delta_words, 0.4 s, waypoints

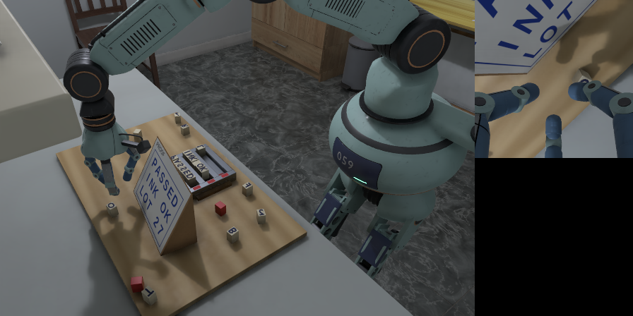R -266 554 615, -1 100 0, -75 0 -66, 36, tips 0 -26 146, 22 13 147, -23 13 147. Base. Camera 1429, 0 62 78, 100 0 0

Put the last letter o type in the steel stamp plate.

R right 1 down 13 near 29 ccw 1 open 1t500500500i500500500m499500500 B500500500
